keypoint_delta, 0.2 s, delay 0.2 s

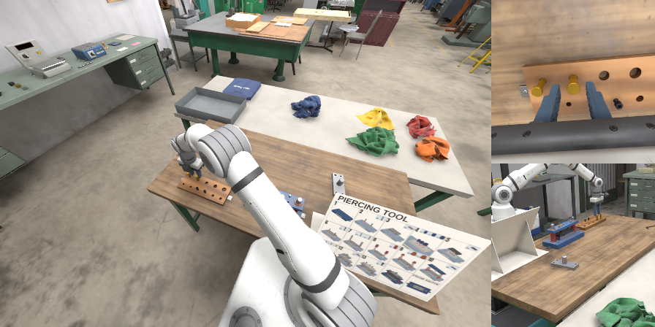R -255 695 478, 1 100 -1, 92 -1 -38, 35. Base. Camera 766, 0 79 62, 100 0 0

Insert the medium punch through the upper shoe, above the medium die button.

R501505499531500487467501514 B500500500
